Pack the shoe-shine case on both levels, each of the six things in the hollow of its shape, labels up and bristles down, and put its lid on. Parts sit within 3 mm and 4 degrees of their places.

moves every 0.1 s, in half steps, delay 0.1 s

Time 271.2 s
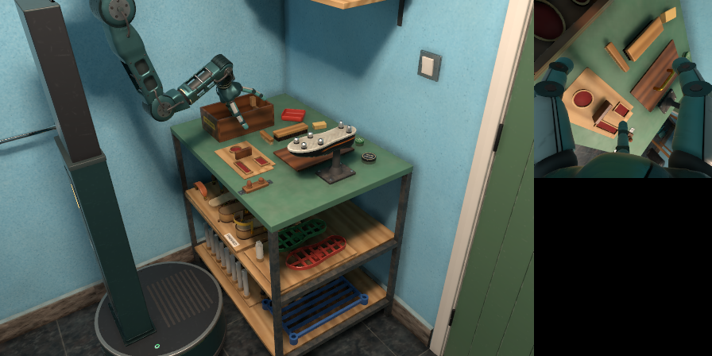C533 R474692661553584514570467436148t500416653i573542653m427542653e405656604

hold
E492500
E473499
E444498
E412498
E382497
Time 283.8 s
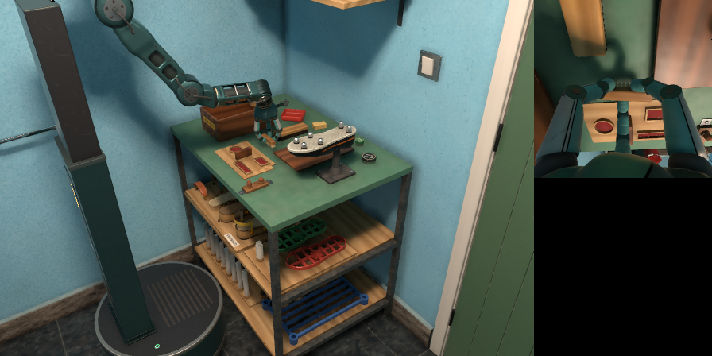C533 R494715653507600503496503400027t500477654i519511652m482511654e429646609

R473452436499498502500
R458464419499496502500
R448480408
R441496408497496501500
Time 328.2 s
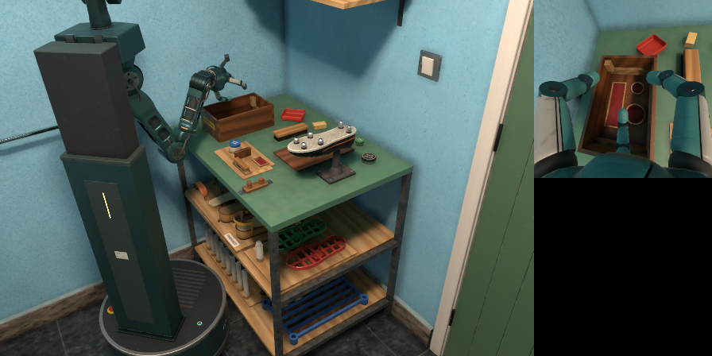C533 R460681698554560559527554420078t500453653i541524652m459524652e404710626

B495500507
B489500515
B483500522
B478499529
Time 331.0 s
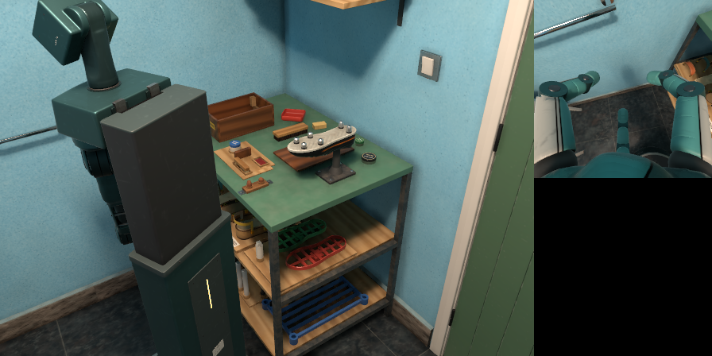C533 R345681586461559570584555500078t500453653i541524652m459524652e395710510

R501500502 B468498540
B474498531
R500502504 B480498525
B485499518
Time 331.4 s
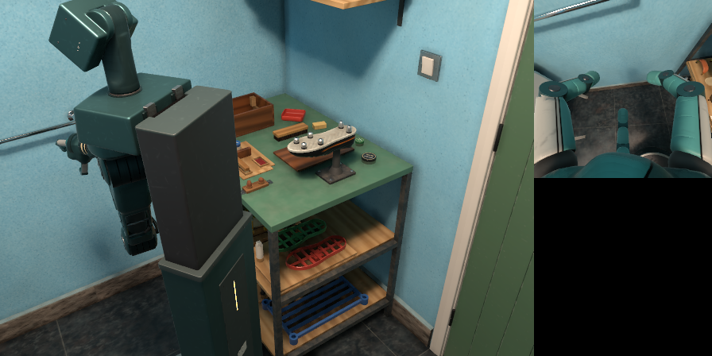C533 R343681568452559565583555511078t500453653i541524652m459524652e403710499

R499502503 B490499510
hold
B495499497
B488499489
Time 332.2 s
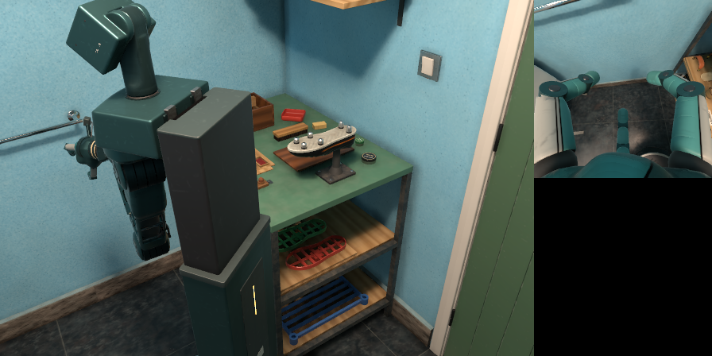C533 R355681564453560565583555510078t500453653i541524652m459524652e415710494

B446503431
R502498499 B440505425
B435506421
B432506420
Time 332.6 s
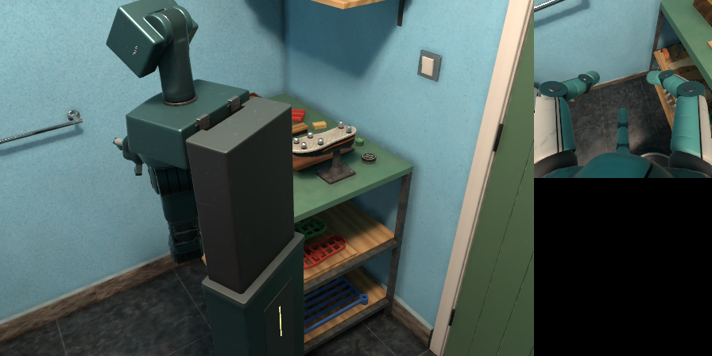C533 R395681568465560572584555495078t500453653i541524652m459524652e442710488

B430507419
B429507420
B430507423
B432507427
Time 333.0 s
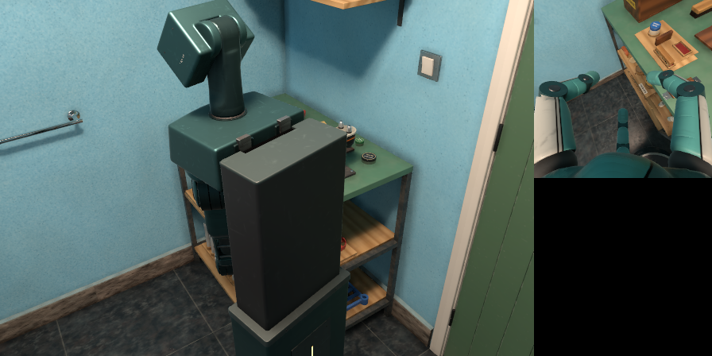C533 R448681562483559579580555476078t500453653i541524652m459524652e474710474

B436506433
B441505441
B448505447
B455504454
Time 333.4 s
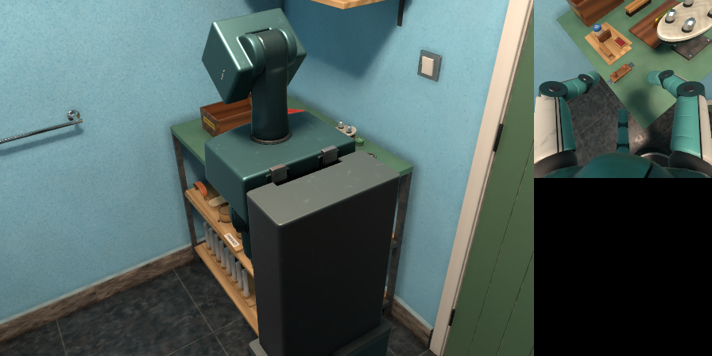C533 R494681545499559581573555460078t500453653i541524652m459524652e501710454

R496502503 B463503465
B472503475
B481502484
R494502504 B491502494
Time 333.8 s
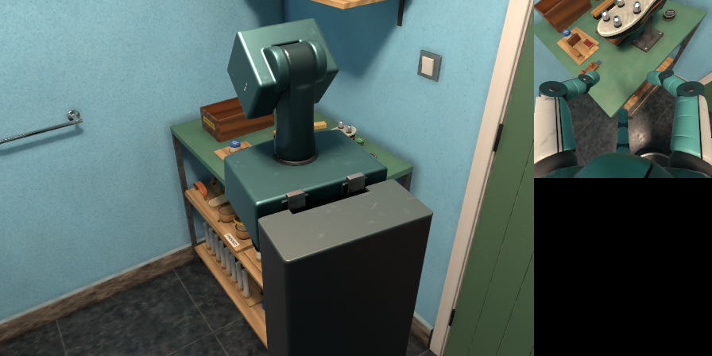C533 R518681530510559580568555451078t500453653i541524652m459524652e514710439

B500502496
B507502488
B513502474
R502500501 B519501460
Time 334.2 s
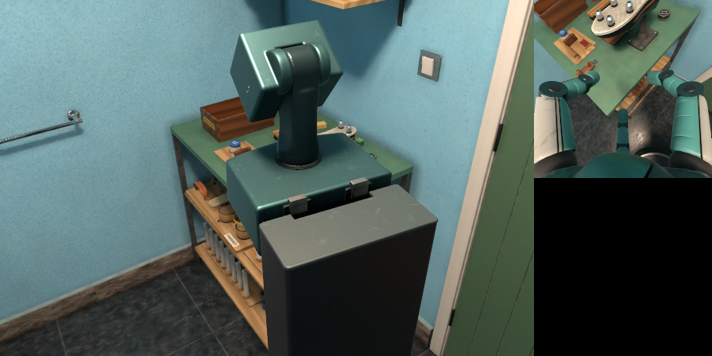C533 R520681529511559580567555450078t500453653i541524652m459524652e515710438

R504500502 B524501447
B529500437
R501502503 B533499427
B537498419
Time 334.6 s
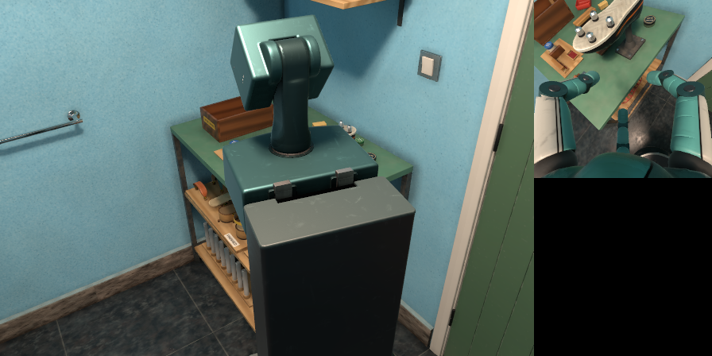C533 R532681537519559578561555443078t500453653i541524652m459524652e517710446

B540497413
R504500501 B543496409
B545496408
R502500500 B546495408
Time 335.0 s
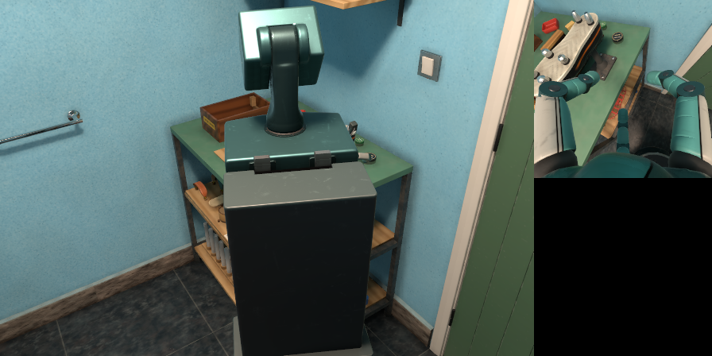C533 R559681545536559572548555431078t500453653i541524652m459524652e525710460

B546495409
B545495412
B543495417
B541495423
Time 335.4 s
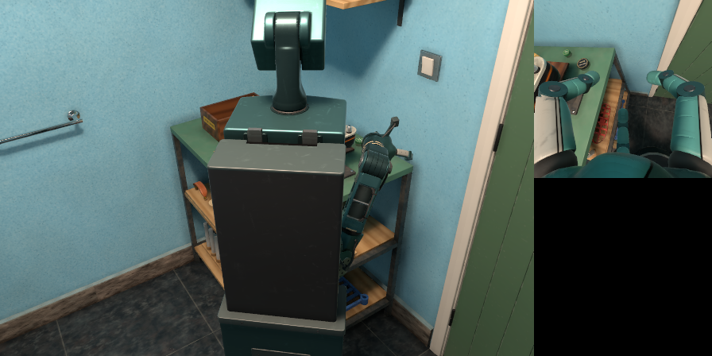C533 R591681548552559561529555422078t500453653i541524652m459524652e537710474

B537496431
B533496440
R497498499 B529497449
R497498499 B524497460
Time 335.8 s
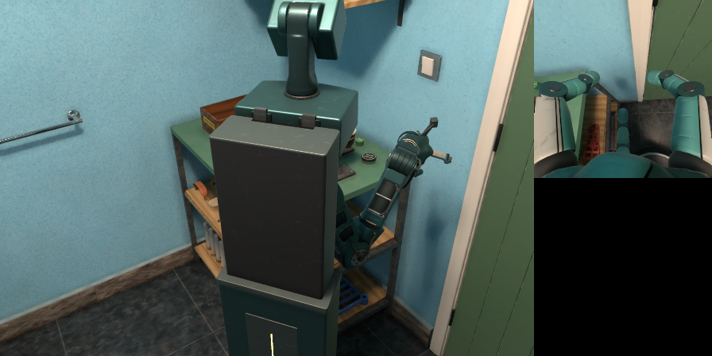C533 R618681543564560549512555417078t500453653i541524652m459524652e549710482

B518497471
B512498482
R497498499 B505498493
R496498500
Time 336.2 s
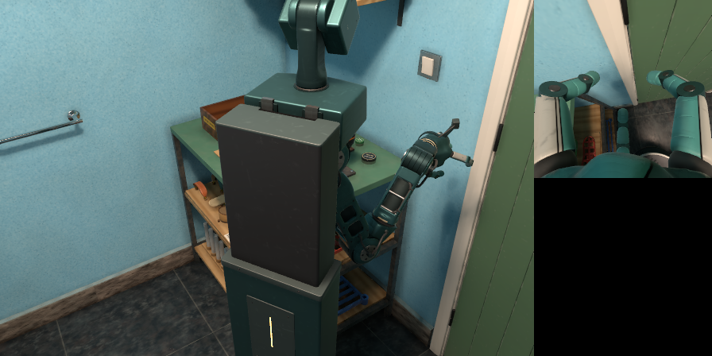C533 R630681540568560542504555416078t500453653i541524652m459524652e556710486

hold
hold
hold
R489504510500496500500 B500500500
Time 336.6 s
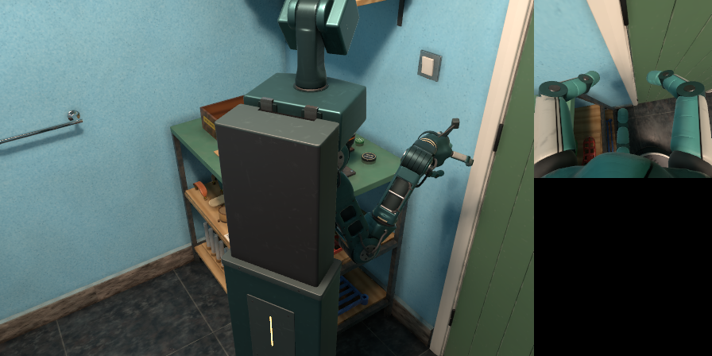C533 R630681540569559542504555416078t500453653i541524652m459524652e556710486

R474506520500492500500
R459512539498488501500
R451522557497482504500
R449534580496476509500
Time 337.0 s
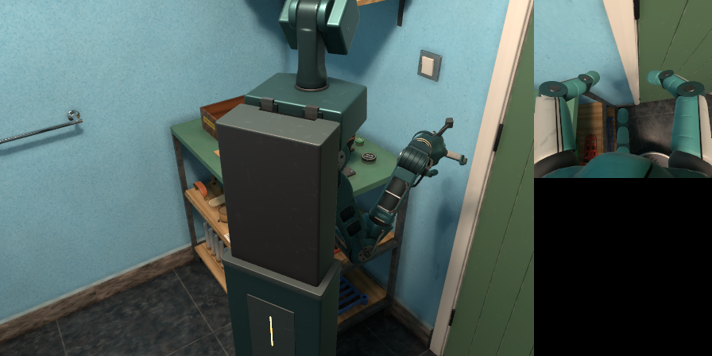C533 R625682545566560545508554417078t500453653i541524652m459524652e553711487

R455544595493474513500
R466550605489476514500
R476554611486476516500
R483556615483478520500
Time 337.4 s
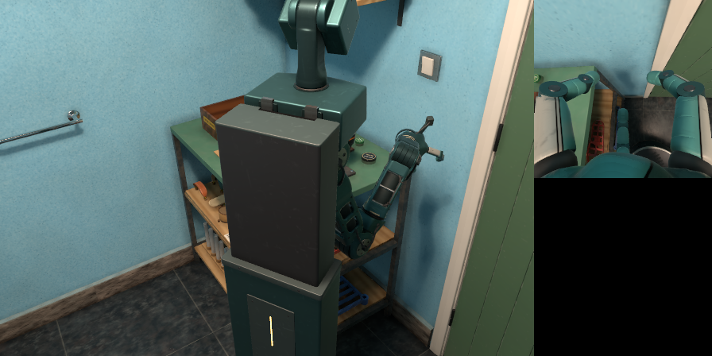C533 R615691564553567552518551416078t500453653i541524652m459524652e552710493

R485556616480480522500
R483552616477482521500
R478548615474482520500
R470542612470480520500
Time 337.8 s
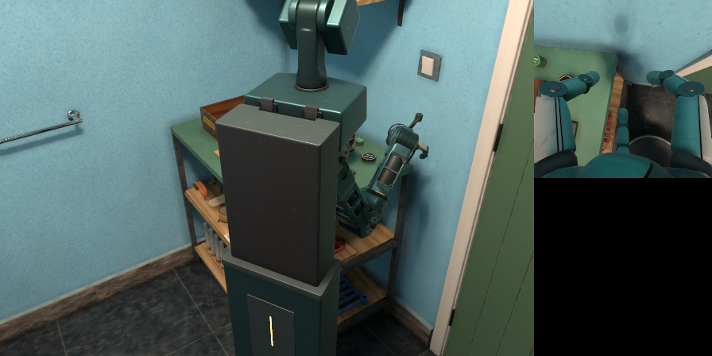C533 R610704589534581547524541412078t500453653i541524652m459524652e558703507

R461536608468482521500
R449526598465482520500
R440518585464482518500
R439508565467484515500
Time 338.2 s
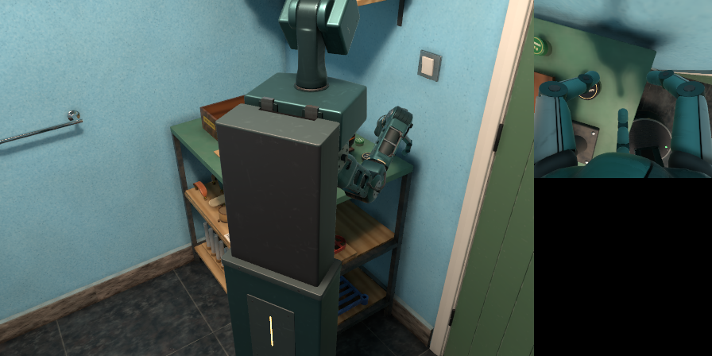C533 R601713611516595529532523408078t500453653i541524652m459524652e563687528

R442500550471488513500
R456496532478492509500
R469494518487494505500
R485496506493496504500
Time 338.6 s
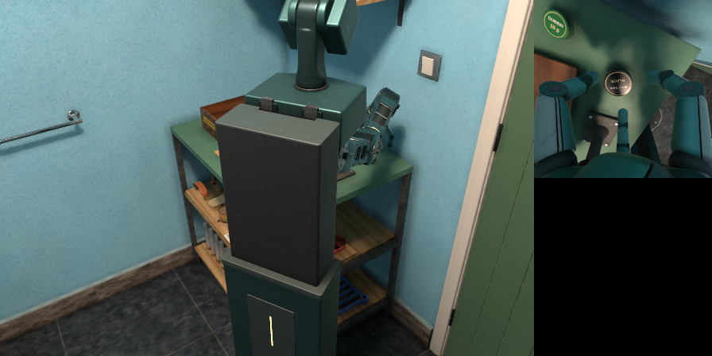C533 R589714622505600508539505408078t500453653i541524652m459524652e563667543

R496498502
hold
hold
hold
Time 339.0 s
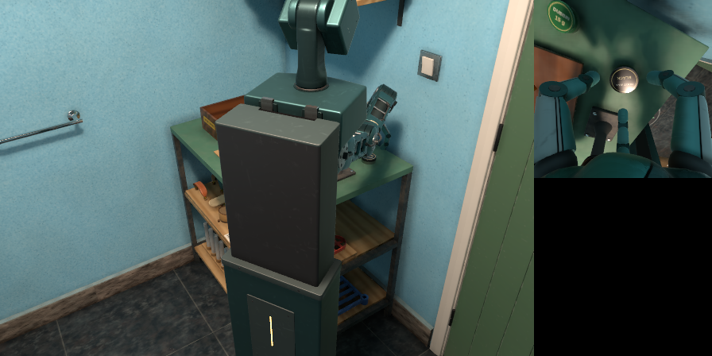C533 R587714623503600504541503409078t500453653i541524652m459524652e562663545

hold
hold
hold
hold
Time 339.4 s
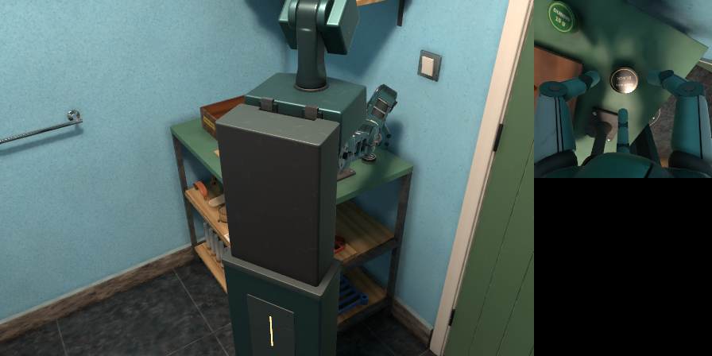C533 R587713623503600505541503409078t500453653i541524652m459524652e563663545

R500508500
R501520497
R501532497502500499500
R502538499
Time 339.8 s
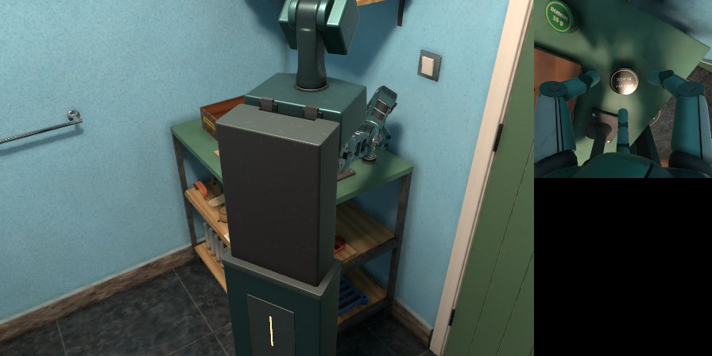C533 R587715622503600505541503409078t500453653i541524652m459524652e562663545

R502534499
R503520501
R501510502
hold
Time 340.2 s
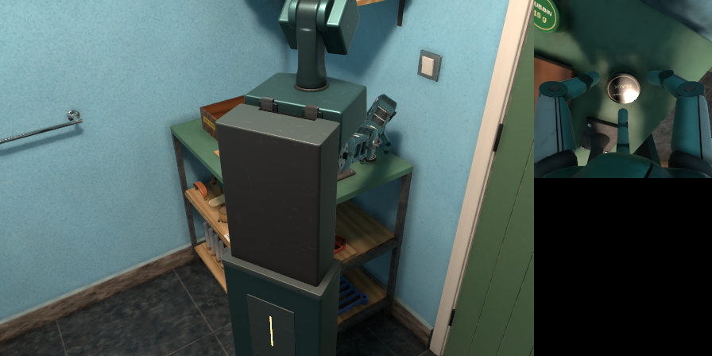C533 R587722622504600505541503409078t500453653i541524652m459524652e562665544

hold
hold
R500504500t500506500i495497500m505497500
R500508500t500511500i490494500m510494500
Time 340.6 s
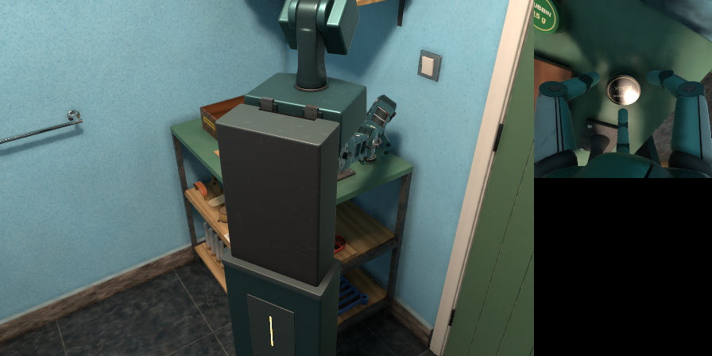C533 R587722623504600505541503409078t500453653i541524652m459524652e562665544

Rt500512500i490494500m510494500
Rt500513500i490494500m510494500
Rt500501500i496498500m503498500
Rt500504499i495497499m505497499
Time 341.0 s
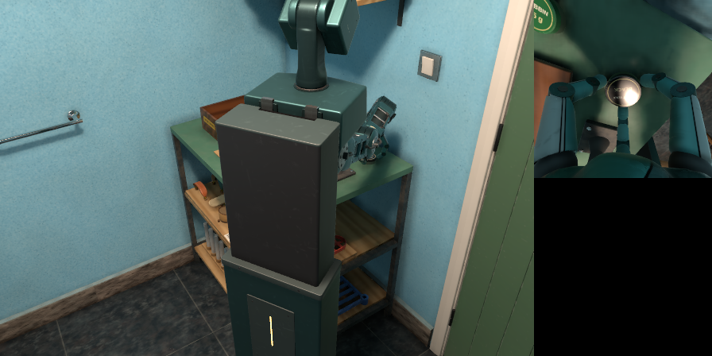C533 R587723623504600505541503409055t500465653i532518652m469518652e562665544

Rt500507497i491495497m510494497
Rt500511496i487493495m513492495
Rt500510497i488493496
hold
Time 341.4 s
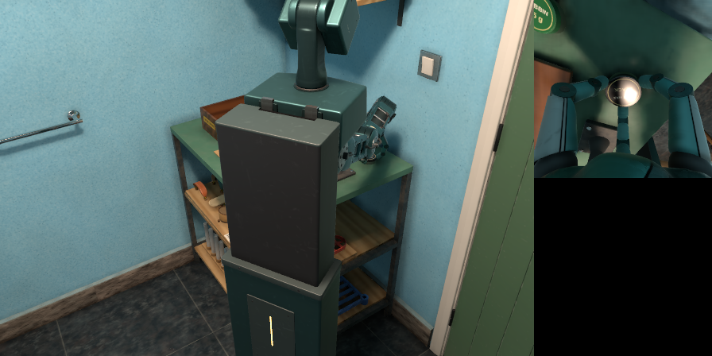C533 R587723623504600505541503409051t500467652i530517652m471517652e562665544

hold
R500494500
R500486500
R500468500496496497500
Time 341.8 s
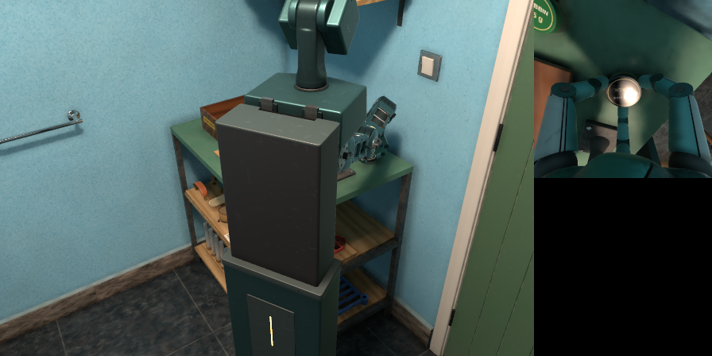C533 R587723623504600505541503409050t500467652i530517652m471517652e562665544

R499450498495488494500
R499432498492476488500
R500422500489464483500
R499418507487452475500
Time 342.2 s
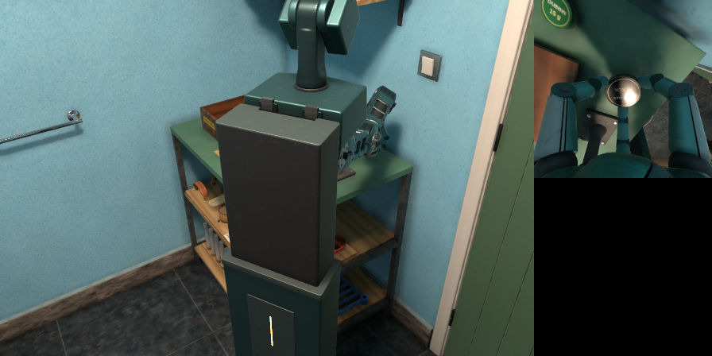C533 R587713622508600502549498413050t500467652i530517652m471517652e562661546

R497422511489444470500
R494430519492440466500
R494436528497438463500
R491438534500438464500
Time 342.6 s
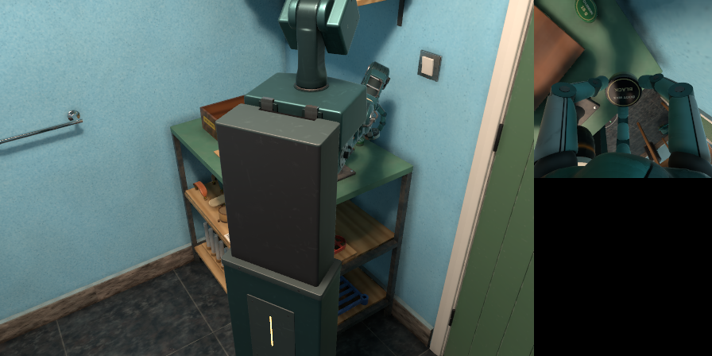C533 R587697625529596503576479439050t500467652i530517652m471517652e559647552

R485442537501438463500
R478442540501438463500
R473444543502438465500
R466442547502438465500
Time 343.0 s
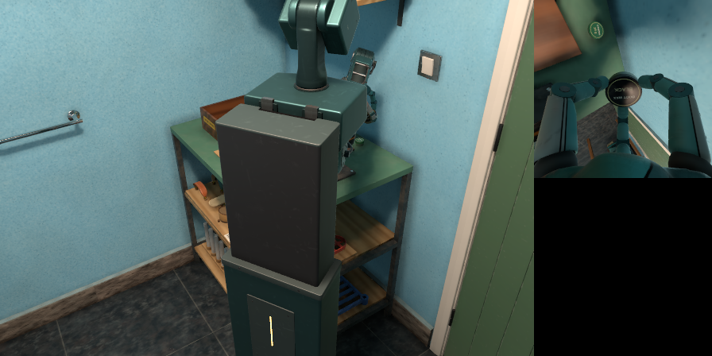C533 R585684633548585522587456478050t500467652i530517652m471517652e553641555

R460446545504438464500
R453446544504436464500
R445448542502436465500
R440448540501438463500
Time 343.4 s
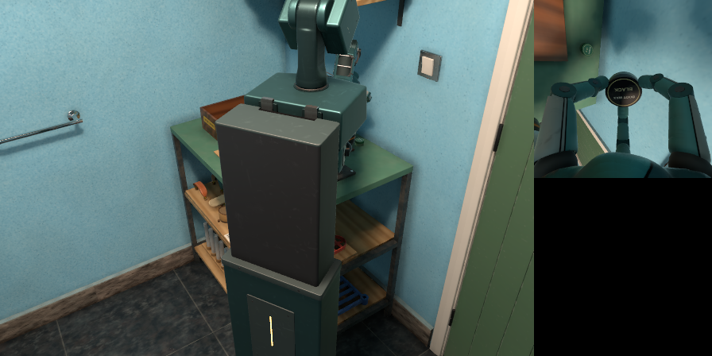C533 R577672644552570549574435515050t500467652i530517652m471517652e546640557

R435452536501438463500i488494496m512494496
R428456530500438464500i488494496m512494496
R422458527500438464500i488494496m512494496
R418460520499438462500i488494496m512495496
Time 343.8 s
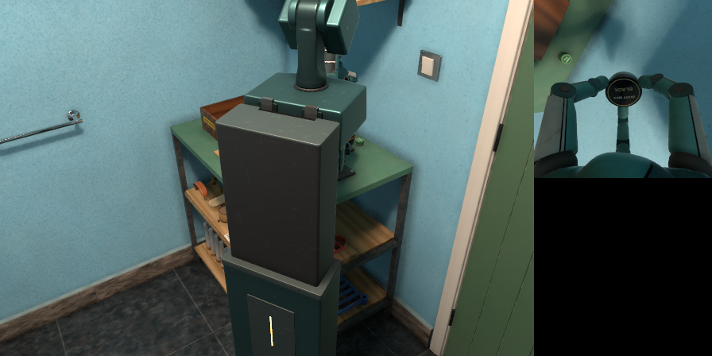C533 R562661652541557571540419542050t500467652i530517652m471517652e538640559

R417464513499438462500i488494496m512495496
R413470506496438462500i488494496m512495496
R411474501496438462500i488494496m512495496
R410478492497440459500i488494496m512495496
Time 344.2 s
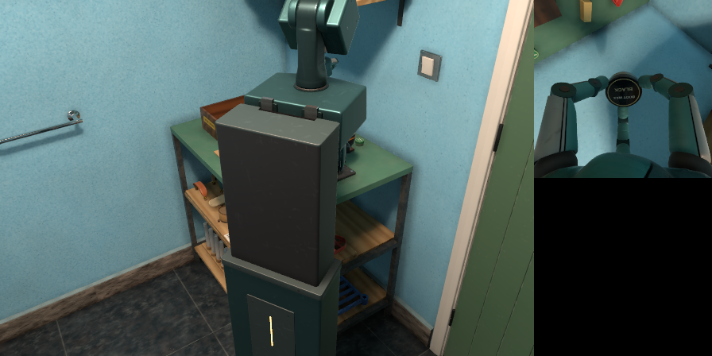C533 R543653656518550585494414551050t500467652i530517652m471517652e530643559

R411484485496440457500i488494496m512495496
R414488477494442458500i488494496m513495496
R417494471494442458500i488494496m513495496
R421498464493444456500i488494496m513495496
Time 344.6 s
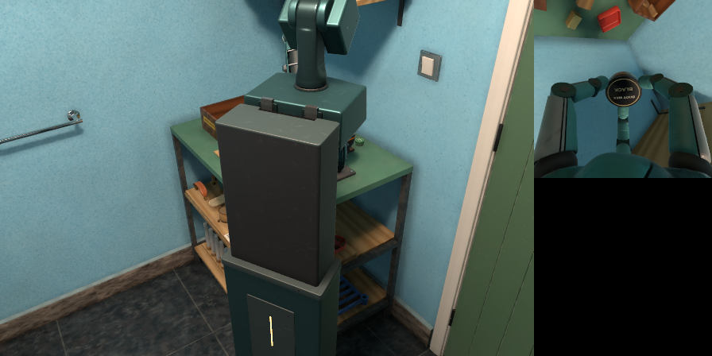C533 R524649652495551586448425541050t500467652i530517652m471517652e521647558

R426504457493446452500i488494496m513495496
R432508447492446450500i488494496m513495496
R440516441492448450500i488494496m513495496
R450520433494450449500i488494496m513495496
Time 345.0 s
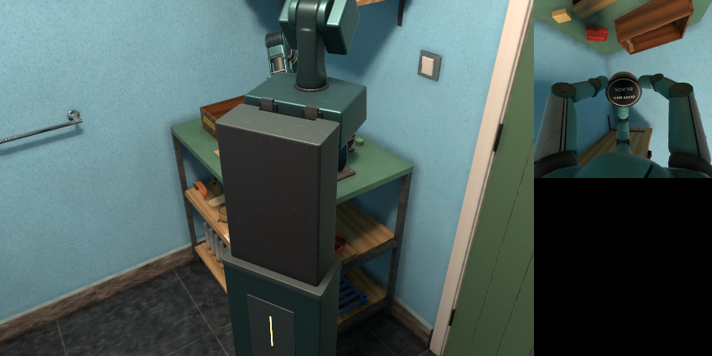C533 R507650643480559578414451515050t500467652i530517652m471517652e512654555

R461524428497452445500i488494496m513495496
R475528421499456442500i488494496m513495496
R489530418504462442500t500508498i488494496m513495496
R502530420509468448500i488494496m513495496
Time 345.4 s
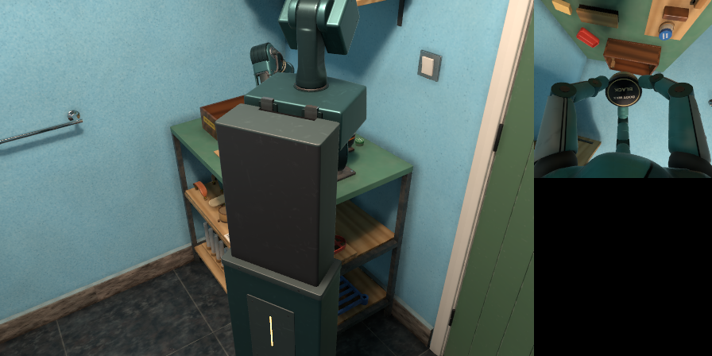C533 R499655627480569569402489482050t500467652i530517652m471517652e504667548

R511528429513476455500i488494496m513495496
R513522446512484467500i488494496m513495496
R511514465510490479500i488494496m513495496
R508506485i488494496m513495496
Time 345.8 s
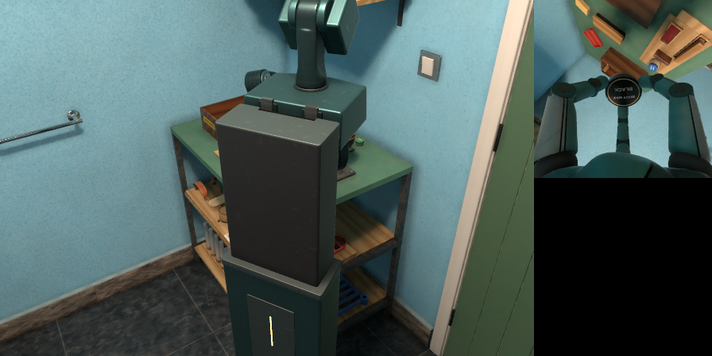C533 R501660612490569572409523465051t500467652i530517652m471517652e502684536

R503502496i488494496m513496496
R500502500500500500500i488494496m513496496
Ri488494496m513496496
Ri488494496m513496496
